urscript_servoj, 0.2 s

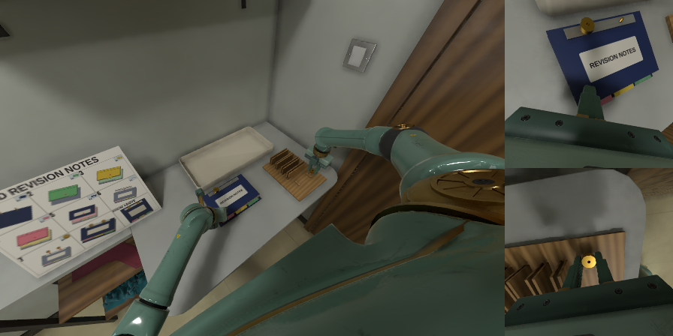R joints 53 60 -83 53 109 -63 85, 409 -566 36, 0 0 -100, -98 -21 0, 24. L joints 22 -3 -47 76 30 -71 41, 435 -79 37, 35 -37 -86, -46 -87 18, 0. Torso joints 409. Base. Head -31 50. Camera 109 -40 682, 55 -33 -77, -51 -86 0
servoj([0.9167, 1.0504, -1.4558, 0.9180, 1.9098, -1.1064, 1.4889]) # right
rq_move(199) # right
servoj([0.3814, -0.0556, -0.8254, 1.3322, 0.5256, -1.2334, 0.7109]) # left
rq_move(255) # left
set_torso([0.409])
set_base([0.000, 0.000, 0.0000])
set_head([-0.5374, 0.8722])

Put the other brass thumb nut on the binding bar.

servoj([0.9668, 1.1274, -1.4514, 1.0394, 1.9028, -1.1785, 1.5692]) # right
rq_move(255) # right
servoj([0.3836, -0.0569, -0.8269, 1.3179, 0.5254, -1.2265, 0.7072]) # left
